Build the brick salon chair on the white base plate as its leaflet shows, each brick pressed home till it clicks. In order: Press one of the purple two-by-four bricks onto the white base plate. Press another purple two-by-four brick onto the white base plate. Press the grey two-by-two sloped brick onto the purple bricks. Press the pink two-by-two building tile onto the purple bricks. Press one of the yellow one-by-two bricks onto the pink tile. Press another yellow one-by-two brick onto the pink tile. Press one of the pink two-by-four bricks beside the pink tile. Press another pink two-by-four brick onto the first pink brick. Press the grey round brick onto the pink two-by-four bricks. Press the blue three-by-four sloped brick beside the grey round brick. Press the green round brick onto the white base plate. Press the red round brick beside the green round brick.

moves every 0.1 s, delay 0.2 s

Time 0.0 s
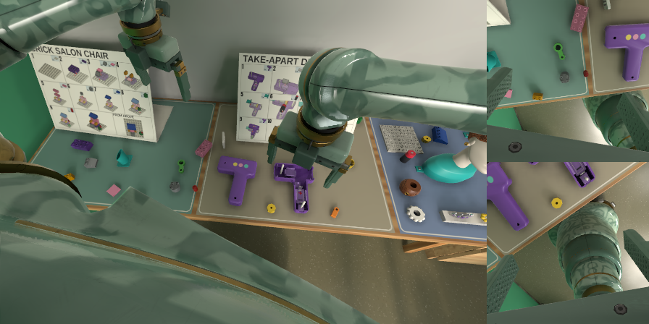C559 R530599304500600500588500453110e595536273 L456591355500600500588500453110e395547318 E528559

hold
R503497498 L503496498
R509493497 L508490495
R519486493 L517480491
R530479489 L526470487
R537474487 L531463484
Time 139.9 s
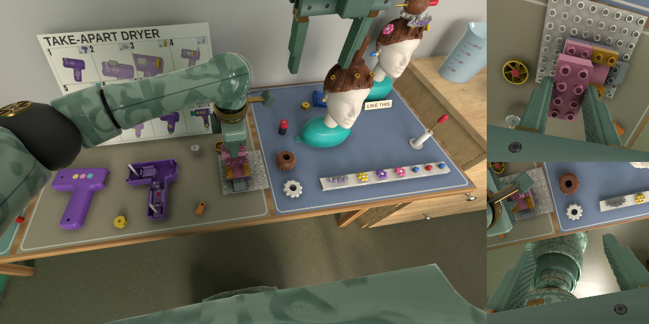C557 R530551326500600500599500516071e598503301 L496616333500600500516500401030e433558297 E491557

hold
L500500499
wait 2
L503503498
L506506497
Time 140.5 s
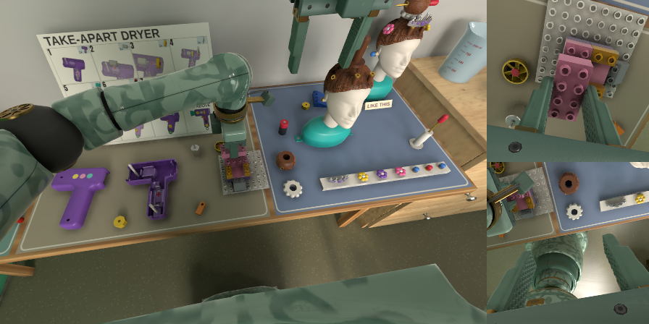C557 R530551326500600500599500516071e598503301 L496616333500600500516500401030e433559296 E491557

L505510497
L501512498
L499509499
hold
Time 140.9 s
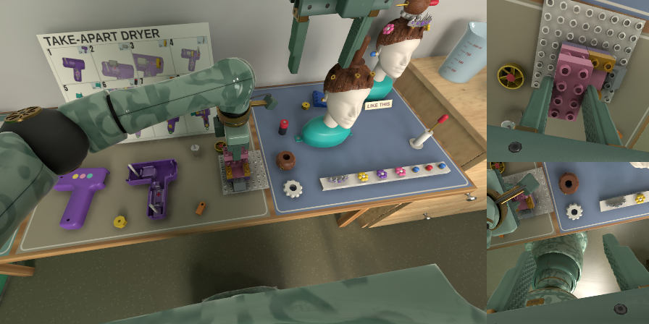C557 R530551326500600500599500516071e598503301 L498619332500600500516500401030e435560296 E491557

hold
hold
L500500500
L501501500499501499500
L501503500
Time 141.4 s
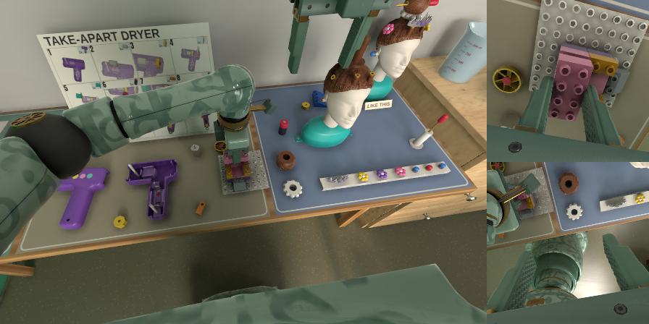C557 R530551326500600500599500516071e598503301 L498621332500600500516500401030e435562296 E491557

L500505499500500500500
L500507499
L500510499
L500515499
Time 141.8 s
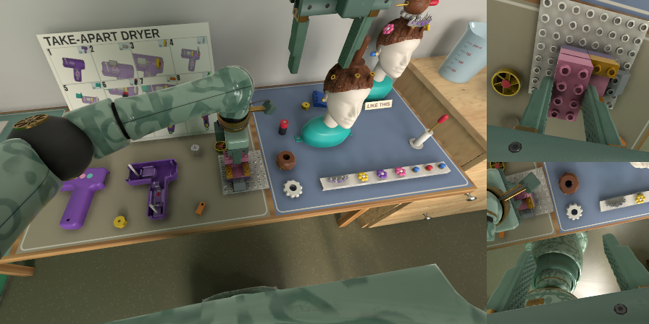C557 R530551326500600500599500516071e598503301 L498622332501600499516499401030e435563295 E491557

L500518499
L500516499
L499512499
L499506499
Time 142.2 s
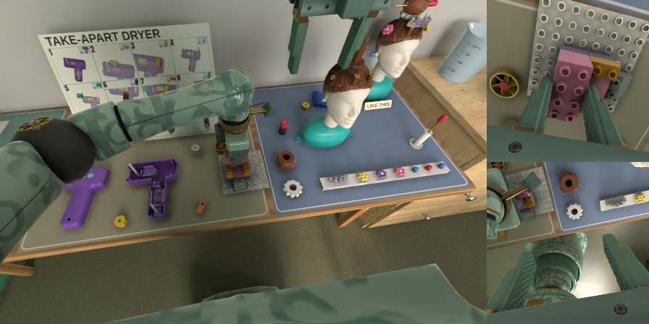C557 R530551327500600500599500516071e598503301 L498624333500600500516500401031e436564296 E491557

L499500499
L500499499
hold
L500499499
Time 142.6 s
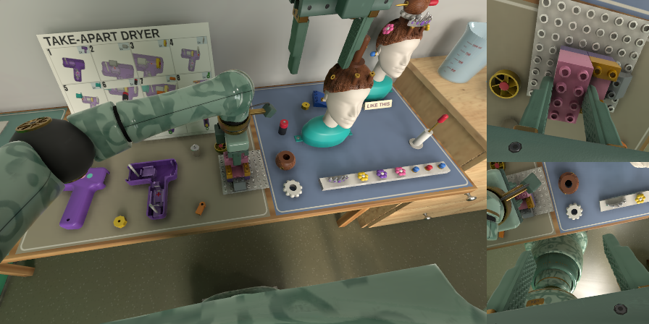C557 R530551326500600500599500516071e598503301 L498624332500600500516500401030e435564295 E491557

hold
L500499500500500500510
L500500500500500500508
L500499500
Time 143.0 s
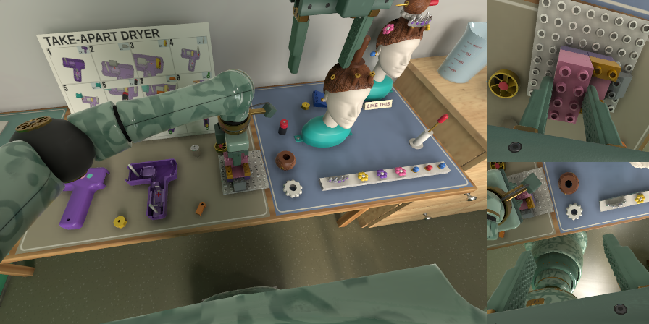C557 R530551326500600500599500516071e598503301 L498624332500600499516499401030e435564295 E491557

L500492499
L498483499
L489475497
L477472493500499500500
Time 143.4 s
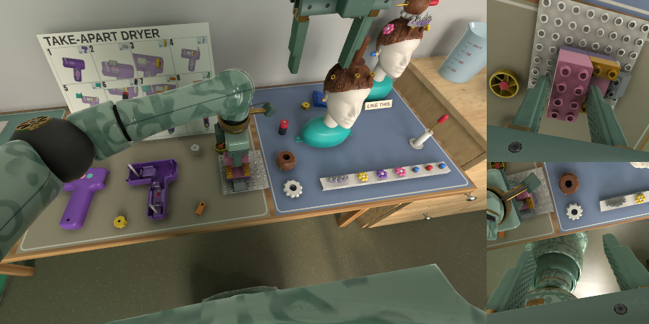C557 R530551326500600500599500516071e598503301 L498622332501600499516499401038e435563295 E491557

L462481489
L451494486499498500511
L445501484499498500500
L444502484499498500500
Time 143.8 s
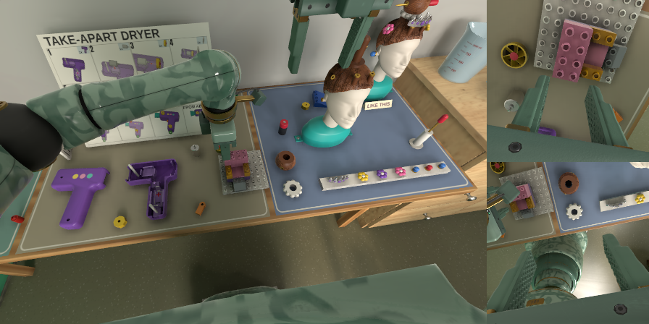C557 R530551326500600500599500516071e598503301 L489613330501600500517500401038e424557295 E491557

L444502484499498501500
L445502484499498501500
L444502484500498500500
L444502484500498500500e460501464
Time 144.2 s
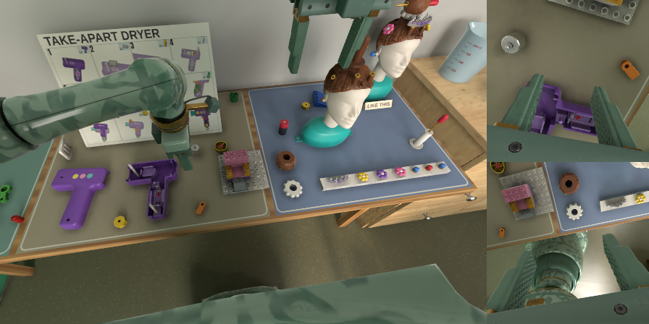C557 R530551326500600500599500516071e598503301 L466613323501600500520500402049e403557286 E491557

L444502484e464500462
L445502484499498501500e467497462
R501500499 L445501484
L445501485500498500500
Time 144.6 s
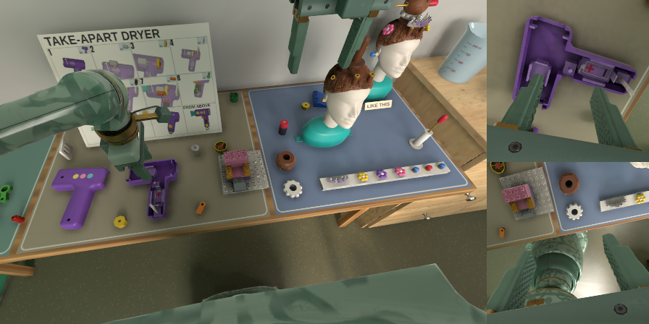C557 R530551327500600500599500516071e598503301 L442614317501600500522500402049e385557271 E491557

L446501485500498500500
L446501484500498500500
L445501484500498501500
L445501485500498501500
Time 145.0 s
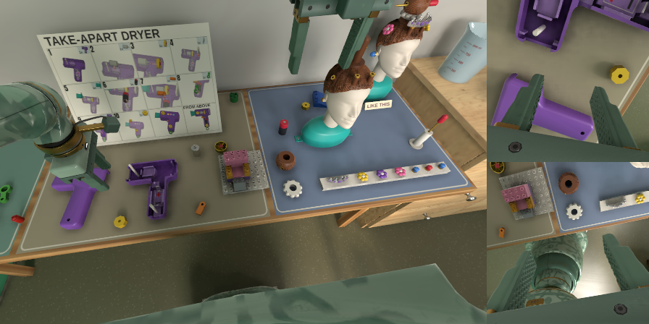C557 R530551326500600500599500516071e598503301 L418615311501600500525500403049e373554254 E491557

L446501485499498500500
L446501485499498500500
L445501485500498501500
L445501485501498501500
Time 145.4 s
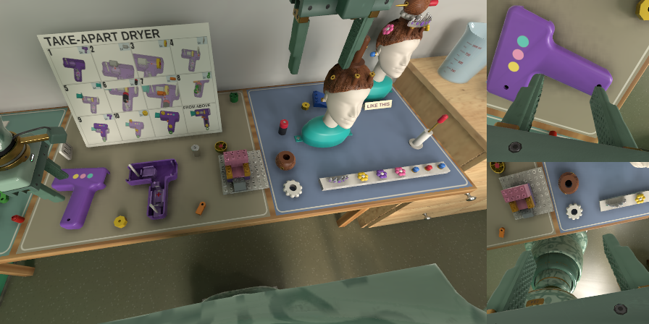C557 R530551326500600500599500516071e598503301 L395615305501600500528500404049e367549239 E491557

L446501484500498500500
L446501484500498500500
L446501485500498501500
L447503485500498501500
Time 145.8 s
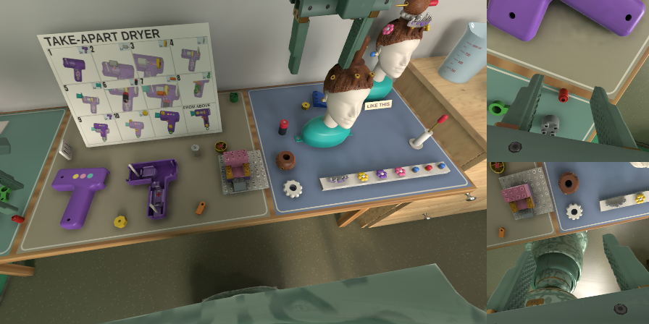C557 R530551326500600500599500516071e598503301 L371616299501600500530500405049e365545228 E491557

L453512487500498501500
L462522489
L479525494
L493521498
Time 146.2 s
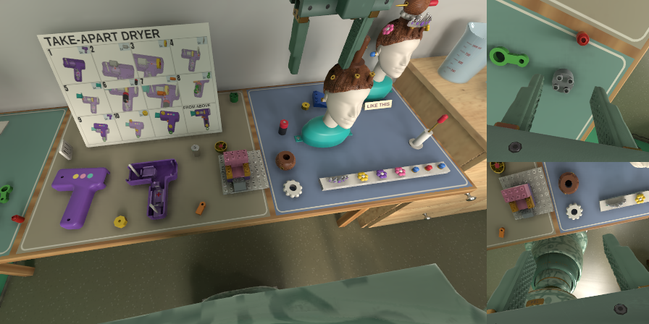C557 R530551326500600500599500516071e598503301 L349619293501600500533500406049e364544225 E491557

L500512500
hold
hold
L501500500
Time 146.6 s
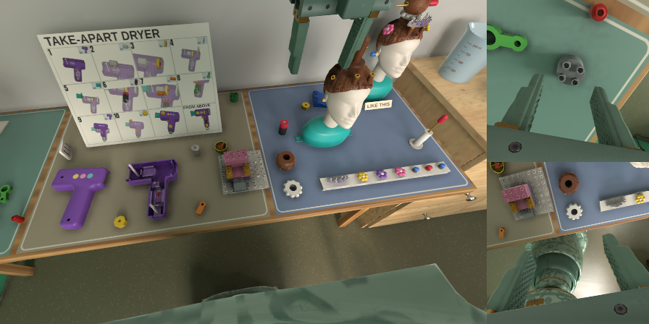C557 R530551326500600500599500516071e598503301 L343627291500600500534500406049e365547227 E491557

hold
hold
hold
L501500500
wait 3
L503503499
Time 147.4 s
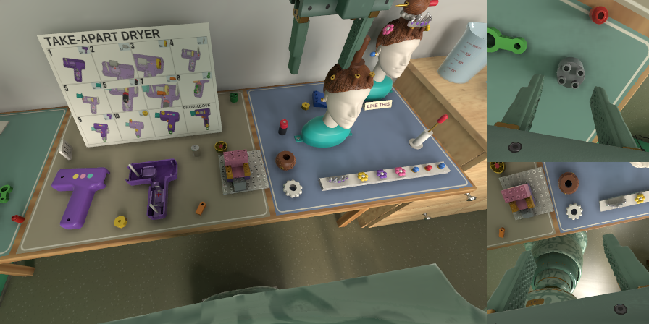C557 R530551326500600500599500516071e598503301 L344628292500600500534500406049e365547227 E491557

L505507500
L504512500
L502514500
L501513499
L501510499
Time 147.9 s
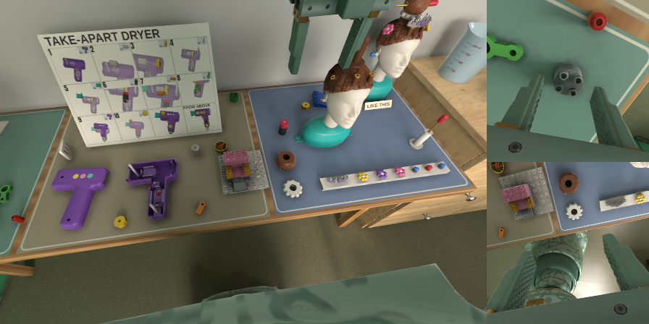C557 R530551326500600500599500516071e598503301 L345631292500600500534500406049e365548228 E491557

L500506499
hold
L500499500
L500499500501500500460
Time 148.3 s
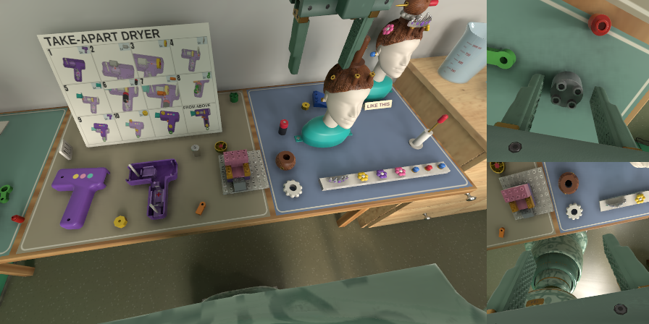C557 R530551326500600500599500516071e598503301 L345635291500600500534500406049e365550229 E491557

L500499500501500500460
L500499500500500500465
hold
L501499500
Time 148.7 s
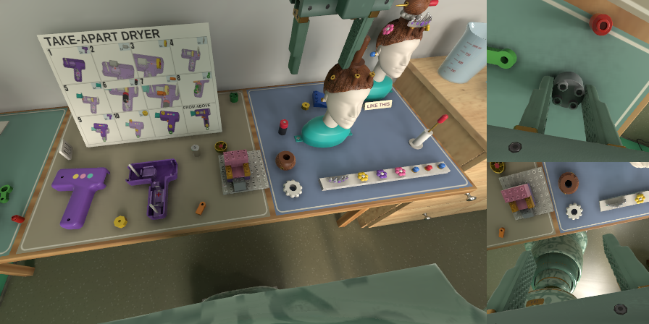C557 R530551326500600500599500516071e598503301 L345635292500600501534501406030e365550228 E491557

L501493499
L500485499
L500472500
L501461500
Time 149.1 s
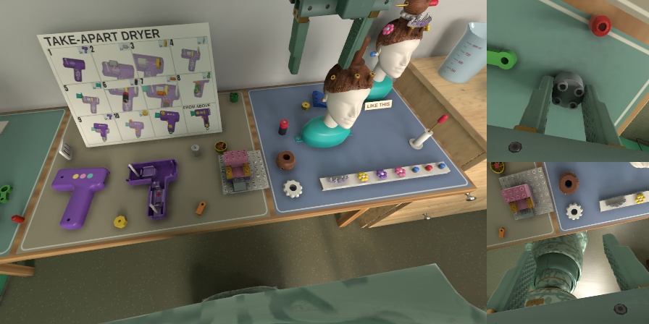C557 R530551326500600500599500516071e598503301 L346634291500600500534500406030e365549228 E491557

L500454499
L500451499
L500451500
L501451500
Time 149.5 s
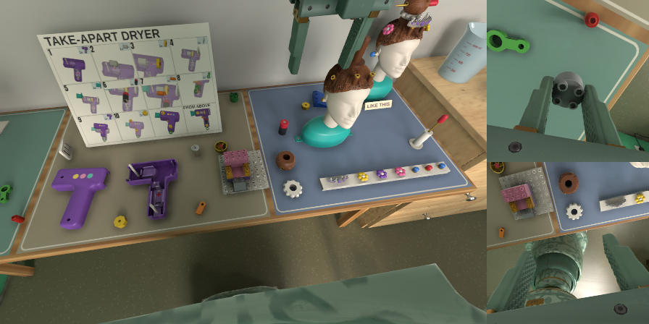C557 R530551326500600500599500516071e598503301 L345619292500600501534501406030e364543224 E491557

L501453500
L500457500
L500468500
L500479500
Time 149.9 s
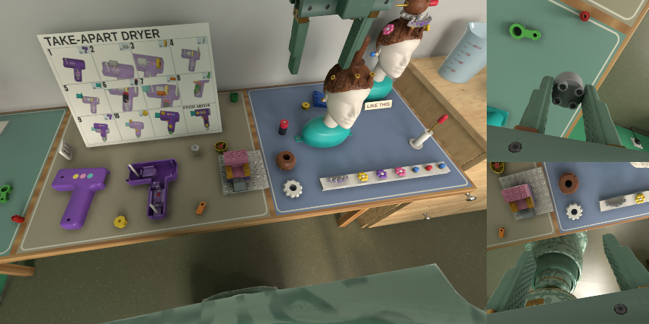C557 R530551326500600500599500516071e598503301 L345598292499600501534501406030e364539221 E491557

L501490500
hold
hold
hold
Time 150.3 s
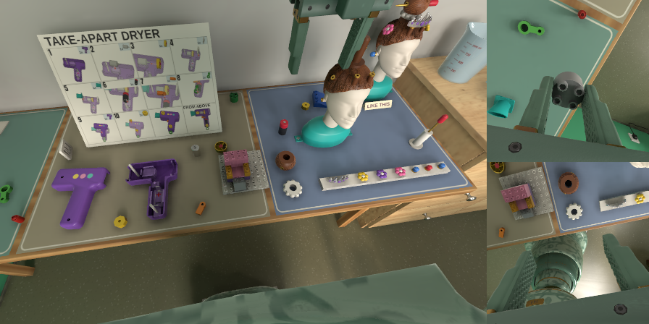C557 R530551326500600500599500516071e598503301 L345588292500600500533500406030e364538221 E491557

B501500500
L500500499 B504499500
B508497500
B512495499
B517494499
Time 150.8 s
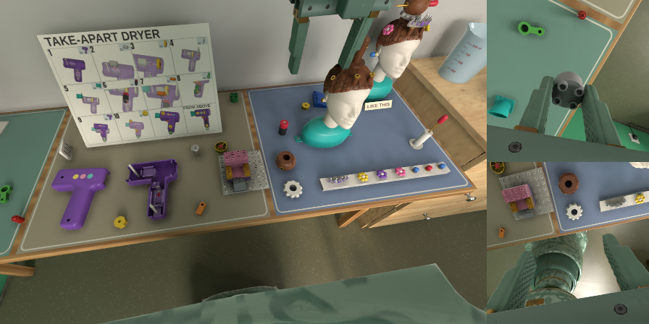C557 R530551326500600500599500516071e598503301 L345588292500600500533500406030e364538222 E491557

B520493499
B522492499
B524492499
B526491499
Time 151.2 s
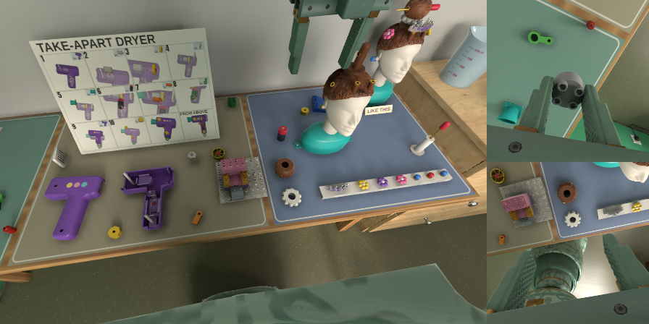C557 R530551326500600500599500516071e598503301 L345588292500600500533500406030e364538221 E491557

B527491499
B527491499
B526491499
B524491499
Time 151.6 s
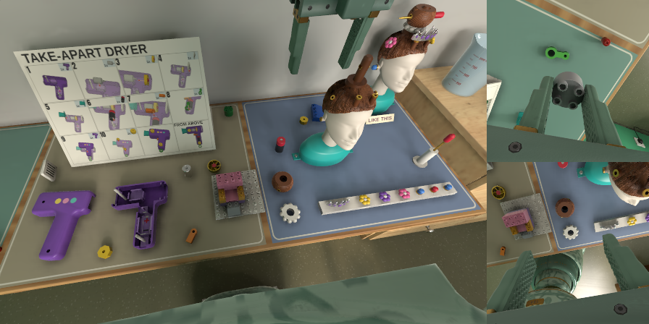C557 R530551326500600500599500516071e598503301 L345588292500600500533500406030e364538221 E491557

B522492500
B519493500
B515495499
B511496499
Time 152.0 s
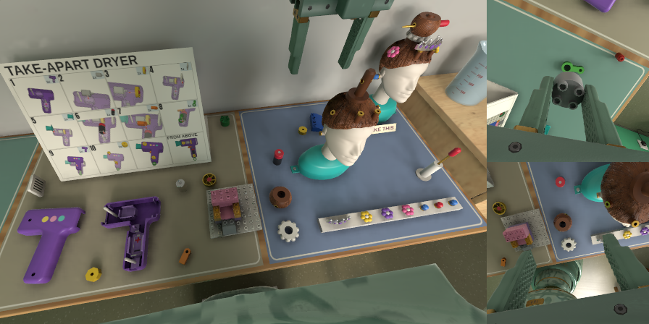C557 R530551326500600500599500516071e598503300 L345588291500600500533500406030e364538221 E491557

B507498500
hold
hold
hold
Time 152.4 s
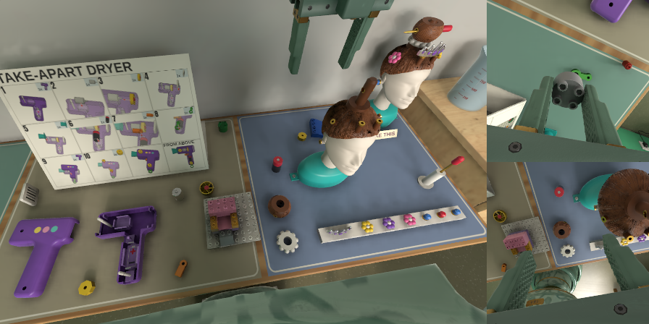C557 R530551326500600500599500516071e598503300 L345588291500600500533500406030e364538221 E491557

hold
hold
hold
hold
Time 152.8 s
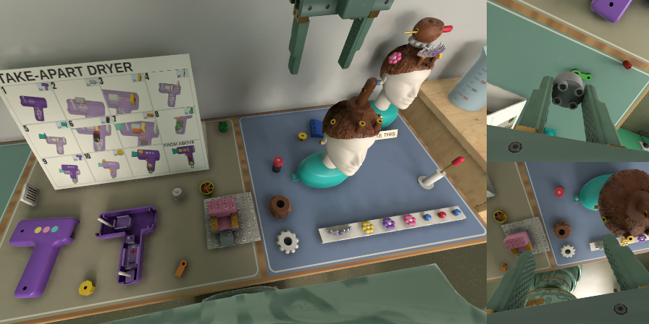C557 R530551326500600500599500516071e598503301 L345588292500600500533500406030e364538221 E491557

L508500500
L519502501
L533504501
L545505501
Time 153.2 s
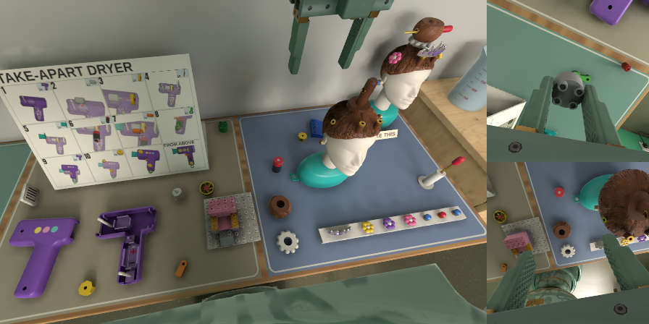C557 R530551326500600500599500516071e598503301 L348589292500600500533500406030e364538221 E491557

L552506502500501499500
L555507502
L556508503500501499500
L556507503
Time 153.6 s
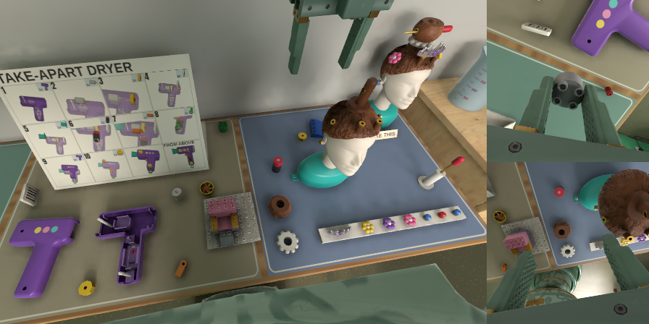C557 R530551326500600500599500516071e598503301 L367591292499600500533501406030e364537219 E491557

L556507502
L555507502
L555507502500501499500
L556507503
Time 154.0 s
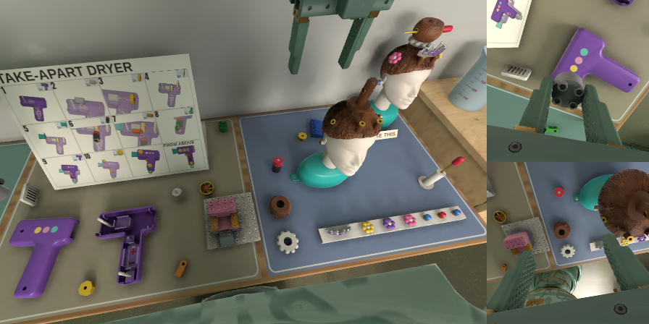C557 R530551326500600500599500516071e598503301 L390594293499600500532501405030e364540224 E491557

L556507503
L555507503500501500500e510514540
L555507502
L555506502
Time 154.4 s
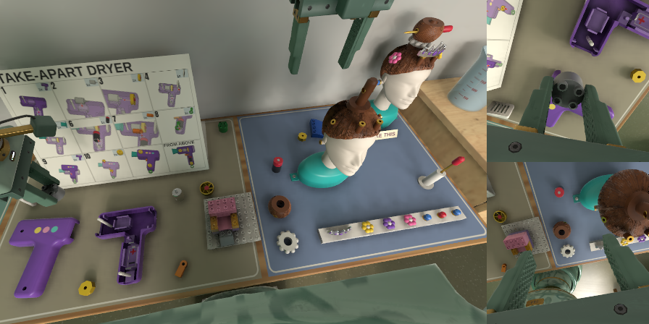C557 R530551326500600500599500516071e598503301 L414597294500600500531501405030e366547237 E491557

L555507502
L555507502500501499500
L555507502
L554506502
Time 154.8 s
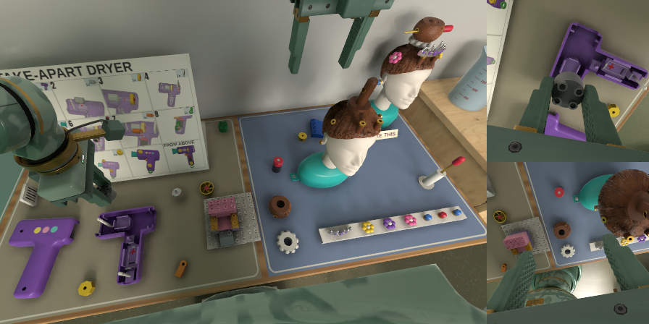C557 R530551326500600500599500516071e598503301 L438600295499600500530501405030e374552256 E491557

L554506502500501500500
L555507502e544510539
L555507503e547511534
L555507502
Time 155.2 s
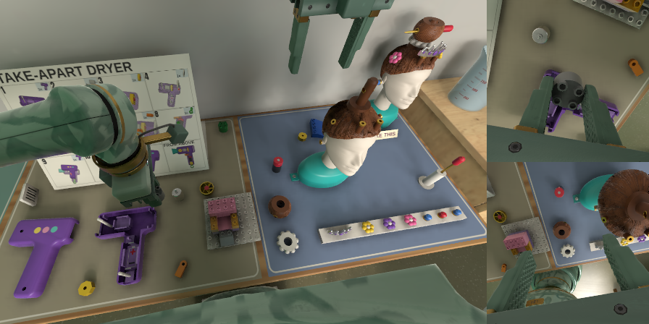C557 R530551326500600500599500516071e598503300 L461603296499600500529500404030e389556276 E491557

L553507502
L549508502500501499500
L533511501
L517513500e515516500
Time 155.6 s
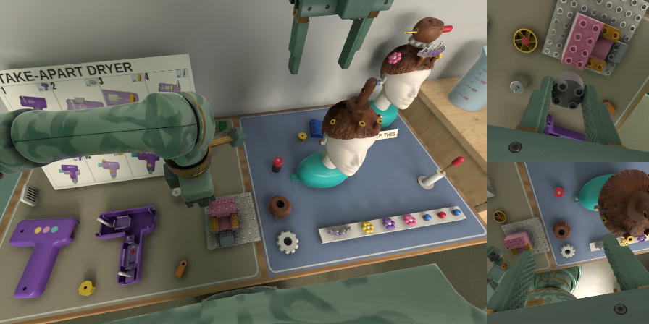C557 R530552326500600500599500516071e598503301 L484607296499600500529500404030e410559290 E491557

L505509500
L501503500
hold
hold
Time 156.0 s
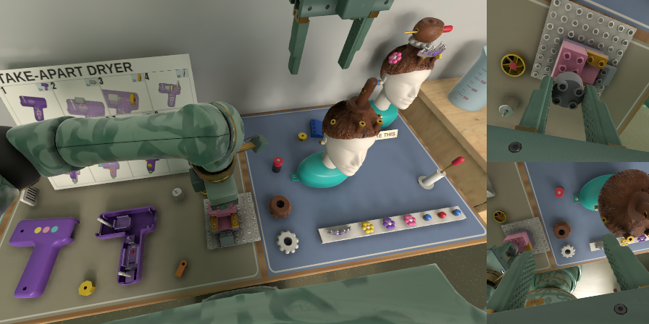C557 R530551326500600500599500516071e598503301 L491611297500600500528500404030e419563292 E491557

hold
hold
L499499500
hold
L499499500
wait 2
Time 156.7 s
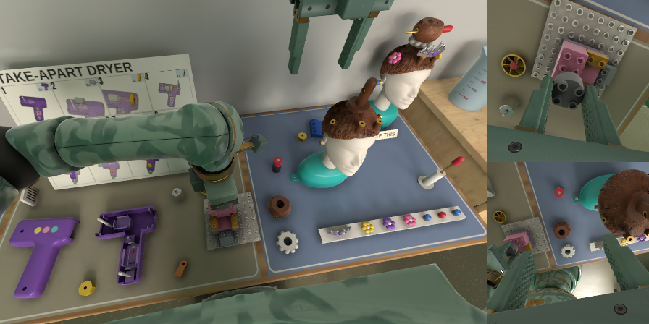C557 R530552326500600500599500516071e598503301 L490611297500600500528500404030e419563292 E491557

hold
L499504499
L498509499
L498513499501500499500
L499513499
L500508499
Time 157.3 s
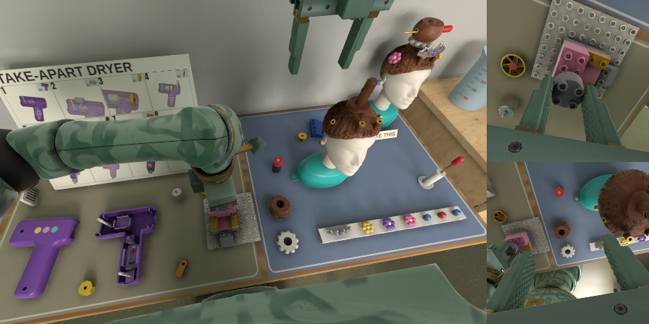C557 R530552326500600500599500516071e598503301 L490613297500600500528500404030e418565291 E491557

L500503499
hold
hold
L500500500499501500500
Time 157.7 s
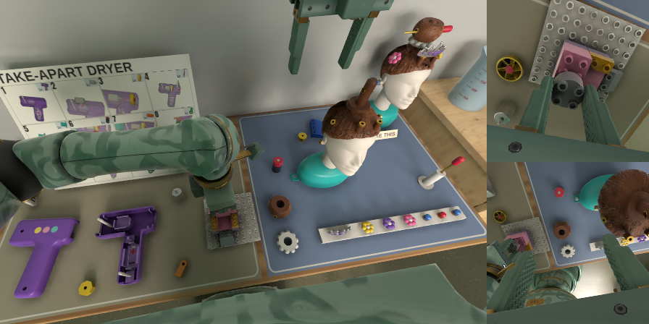C557 R530551326500600500599500516071e598503301 L490617297501600501528500404030e417568289 E491557

L500501500
L501503499
L500505499
L500507499
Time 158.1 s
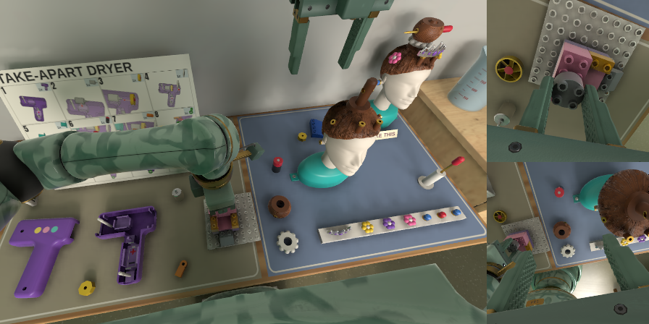C557 R530552326500600500599500516071e598503301 L490617297501600500527499404030e417568289 E491557

L500507500
L500510500500500501500
L500510500
L499510500
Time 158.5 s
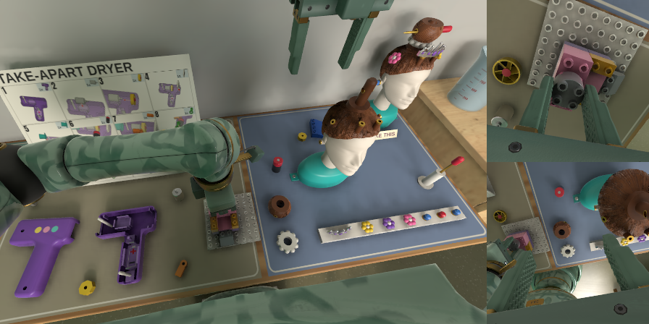C557 R530552326500600500599500516071e598503301 L490619297501600500528500404030e418570289 E491557

hold
L499505500
L499501500
hold
L500500499
